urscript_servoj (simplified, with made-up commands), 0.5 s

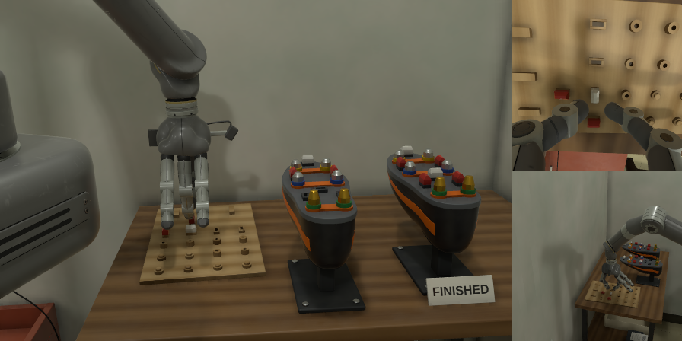R joints -39 59 -36 92 29 54 121, 627 134 72, -3 -2 -100, -87 -49 4, 18, tips 0 -22 176, 30 125 157, 0 20 178, -30 125 157. Torso joints 791. Base. Camera -159 -379 427, 86 40 -30, 41 -91 -3
servoj([-0.6792, 1.0298, -0.6251, 1.6049, 0.5107, 0.9374, 2.1055])
rq_move(224)
set_thumb([0.000, -0.022, 0.176])
set_index([0.030, 0.125, 0.157])
set_middle([0.000, 0.020, 0.178])
set_ring([-0.030, 0.125, 0.157])
set_torso([0.791])
set_base([0.000, 0.000, 0.0000])

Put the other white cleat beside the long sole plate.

servoj([-0.6590, 1.0919, -0.5934, 1.5831, 0.5594, 0.8864, 2.1023])
set_index([0.030, 0.124, 0.157])
set_middle([0.000, 0.019, 0.178])
set_base([0.000, 0.000, -0.0001])
